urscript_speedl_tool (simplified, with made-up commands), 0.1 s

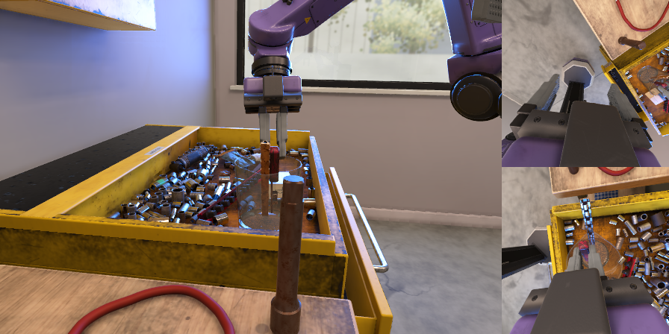R 41 134 523, 3 91 -42, -100 5 3, 16. L 191 -45 198, 0 100 0, -55 0 84, 94. Camera 307, 1 30 96, 100 -2 0

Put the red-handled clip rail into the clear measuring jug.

right: speedl(in_tool([-0.020, 0.007, 0.041, 0.00, 0.00, 0.00]), a=5)
right: rq_move(254)
left: speedl(in_tool([0.000, 0.000, 0.000, 0.00, 0.00, 0.00]), a=5)
left: rq_move(0)
